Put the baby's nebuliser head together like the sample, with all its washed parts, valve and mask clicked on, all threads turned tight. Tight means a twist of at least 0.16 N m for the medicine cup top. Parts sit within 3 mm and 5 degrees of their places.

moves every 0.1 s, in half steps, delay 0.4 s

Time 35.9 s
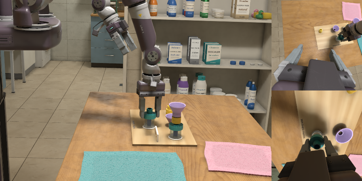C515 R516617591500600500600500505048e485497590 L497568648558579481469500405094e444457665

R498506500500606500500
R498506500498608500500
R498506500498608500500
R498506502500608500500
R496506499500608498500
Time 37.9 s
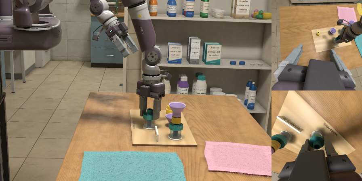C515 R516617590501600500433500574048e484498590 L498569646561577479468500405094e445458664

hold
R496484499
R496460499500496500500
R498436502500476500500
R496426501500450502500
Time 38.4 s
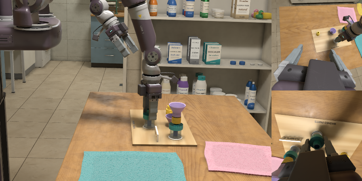C515 R516617590501600500467500594048e484498590 L498569646561577479468500405094e445458664

R498434502500422502500
R498450502500402502500
R500472502500394500500
R500490502500392500500
R498498502500392500500
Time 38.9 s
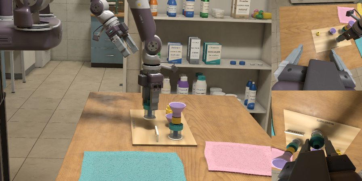C515 R516604590501600500443501582048e481485590 L498569646561577479468500405094e445457664

R498498502500392502500 L498500498498502498500
R498498502500392502500 L498510486497504493500
R498498502500394500500 L500524470497508492500
R498498500500394500500 L501542450496512487500
R498498500500392500500 L501554434493516481500
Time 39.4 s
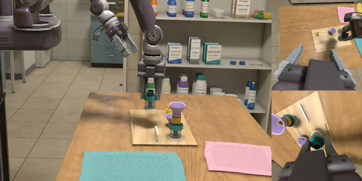C515 R516599591500600500400500496048e480482590 L498569646561577479468500405094e445458664

R498500500502392500500 L503560424491518480500
R496498501500392502500 L501562421489518480500
R496498501500392502500 L501562421489516480500
R498498502500390500500 L501564421489516480500
R498498502500392500500 L507562422489516480500
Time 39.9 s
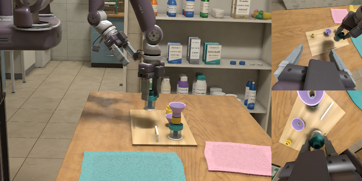C515 R516599591501600500451500413048e480482590 L499579633567568469458500409094e452474654

R498498502500392500500 L515560425488514482500
R498498502500392500500 L526556429486510482500
R498498502500392500500 L536552432486508482500
R498498502500392500500 L541540443490506486500
R498496502500390500500 L539526455491504491500
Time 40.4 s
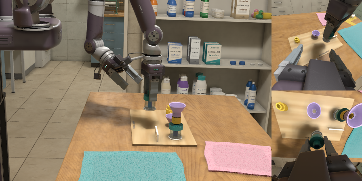C515 R516599591500600500539500408048e480482590 L501595614571554455447500416094e454495643

R496496501500392500500 L538518463495502493500
R496498501500396500500 L537512467
R498498500500414500500 L532508474
R498498500500434500500 L527504480
R498498502500464500500 L514500490
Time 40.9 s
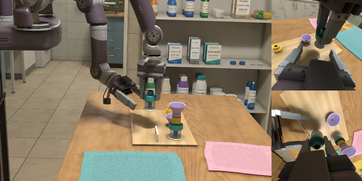C515 R516599590500600500600500496048e480482590 L512608596575538445441500419094e454521638

hold
R498496502500498500500
hold
hold
hold
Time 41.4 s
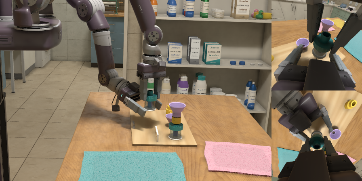C515 R516600590500600500584500554048e480482590 L519610590575537445441500419094e455525637

L500498502
L496498497500500500466
L491500491
L490500488
R498498502
L496500499500500500482
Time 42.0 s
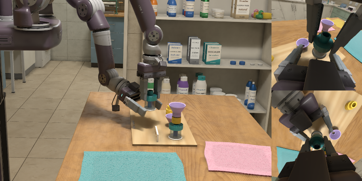C515 R516599590500600500584500554048e480482590 L519610590575537445441500419089e455525637

hold
hold
hold
R498496502500512498500 L498498502500500500494
R498496502500536498500
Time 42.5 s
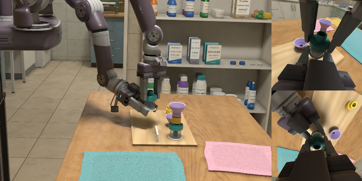C515 R516600590500600500584500554048e480482590 L518611588575537445441500419047e454525636

R498498502500564500500
R497498504500588500500
R497498504500602500500
R497496504500604500500
R498496502500604500500
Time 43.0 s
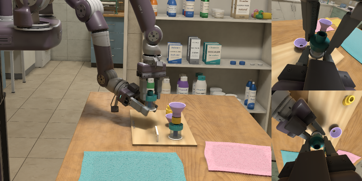C515 R516600590500600500593500537048e480482590 L518610588575537445441500419047e454525636

R498498502500606500500
R498498502500608500500
R497496504498606500500
R497496504498606500500
R497498504500604500500
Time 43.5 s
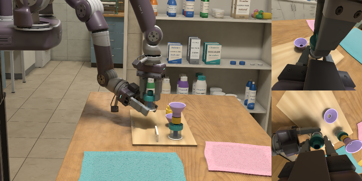C515 R516600590500600500578500437048e480482590 L518611588575537445441500419047e454525636

R498498502500606500500
R498496502500608500500
R498496502500606500500
R498498502500606500500
R498498502500606500500
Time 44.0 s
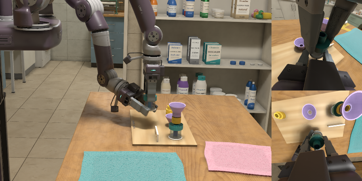C515 R516600591500600500489500401048e480483590 L518611588575537445441499419047e454525636

R498496502500606500500
R498496502500606500500
R498496502500606500500
R498498502500606500500
R498498502500606500500
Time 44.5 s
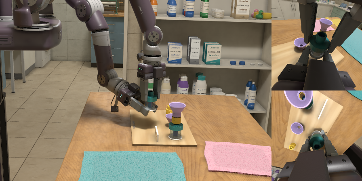C515 R516600590500600500410500455048e480483590 L518611588575538445441500419047e454525636

R498496502500596500500
R498496502500580498500
R498498502500558498500
R498498502500528500500
R498496502500512500500
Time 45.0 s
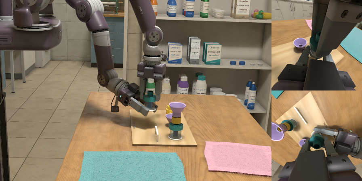C515 R516600590500600500411500546048e480483590 L518611588573537443439500421047e454525637

hold
R496498501
L497498504500498500527
hold
hold
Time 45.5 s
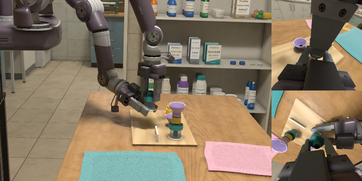C515 R516600590501600500426500567048e480483590 L518611588574537444440500420047e454525636

hold
L493496507
L481492518500498500500
R498506502 L471486530
R498522502 L464482539500498500500
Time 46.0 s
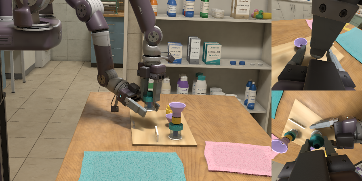C515 R516600590501600500427500568048e480483590 L518611588575537445440500420074e454525636

R498542502498498500500 L459478547501498504500
R498556502 L456474550506498511500
R498558502500500500500 L452466554514498518500
R498546502 L446460555519498525500
R498532502 L438458552520500529500
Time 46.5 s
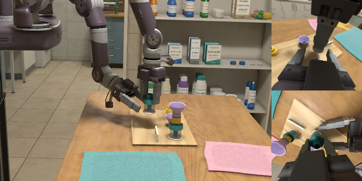C515 R516604590500600500426500568048e480485590 L512608595575538446442500419074e454520637

R496522501 L431458547522504531500
R498512502 L428462540522504531500
R498504502 L428466534524504532500
L439472528522504529500
L457482518517504523500
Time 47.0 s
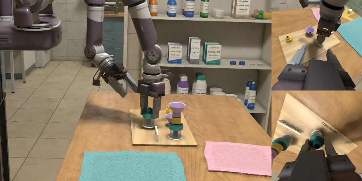C515 R516618590500600500426500567048e484498590 L495597610563564455442500419074e452492641

L474490510510502516500
hold
L498496502502500502500
L498498502
hold
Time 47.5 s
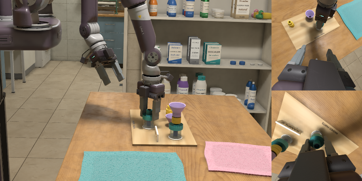C515 R516618590500600500426500567048e484499590 L481591617545582465440499420074e446476643

R498502502500500500514
hold
hold
hold
R496484501500496498500
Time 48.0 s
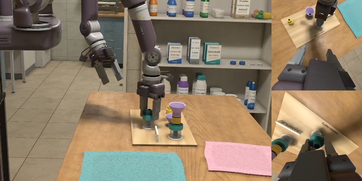C515 R516618590500600500426500567062e484499590 L481591617544583466440499420074e446475643

R496464501500488500500
R498454502500482500500
R500454502500476500500
R506462515500470500483
R517474535500470500500
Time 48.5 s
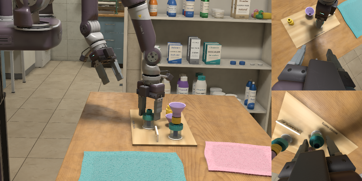C515 R516615590500600500423500564062e483496590 L481591617544583466440499420074e446475643

R530484559500470500500
R541490579500470502500
R549494592500470500500
R547498594500470500500e514532557 Le500500502
R547502594500470500500
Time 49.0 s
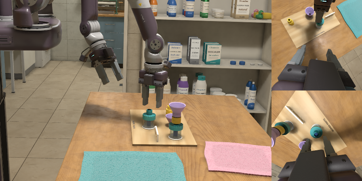C515 R520607597500600500409500542045e482490595 L481591617544583466440499420074e446475643

R547508592500470498500
R543518581500472498500
R532526559502478498500
R517532535502486498500
R506534513
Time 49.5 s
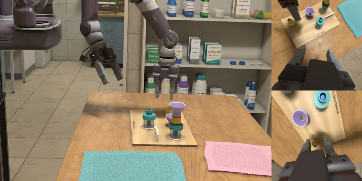C515 R533607622500600499401500514045e485501610 L481591617544583466440499420074e446475643

R499526504
L498498500
R498500500
hold
hold
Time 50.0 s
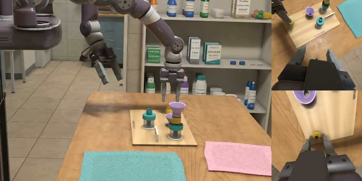C515 R538615631500600500400500503045e486516614 L481591617544583466440499420074e446475643

R498514498
R497528493
R497530493e503520496 Le509500495
R498522498
R498512500
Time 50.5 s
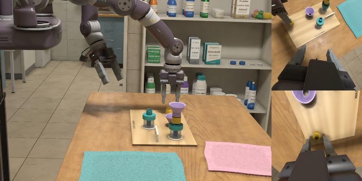C515 R538617631500600500400500503045e486517614 L481591617544583466440499420074e446475643

hold
hold
R496496501500500500469
hold
R498498500
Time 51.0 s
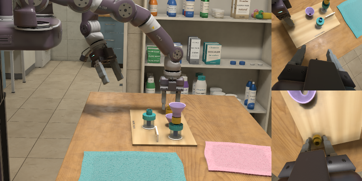C515 R538622630500600500400500503045e486521613 L481591617544583466440499420074e447475643

hold
R496498499
R496482499498500500500
R496458497496500499490
R491432491494500501500
